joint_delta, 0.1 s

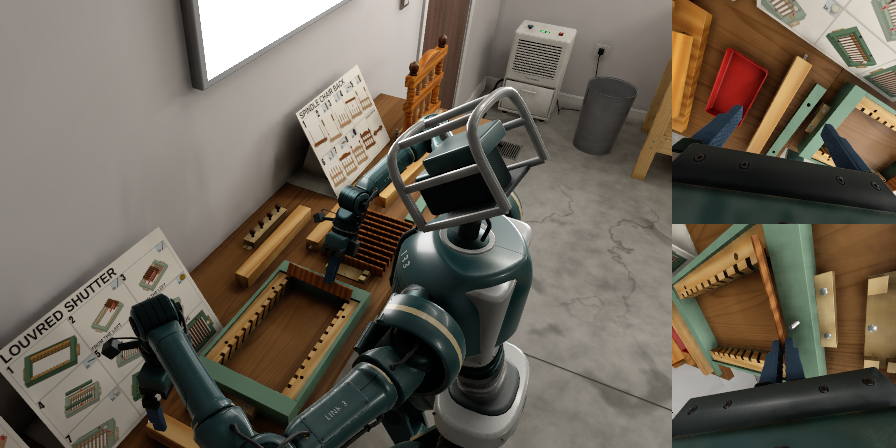R joints 97 54 -111 128 -89 46 -109, 356 -92 71, 4 50 -87, 0 -87 -50, 6. L joints 112 77 -101 103 -83 99 -139, 410 413 185, 1 0 -100, 26 -97 0, 110. Torso joints 378. Base. Camera -104 829 1075, 34 -70 -63, -89 -46 3

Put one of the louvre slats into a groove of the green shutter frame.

R490490497496490494509494 B500500500
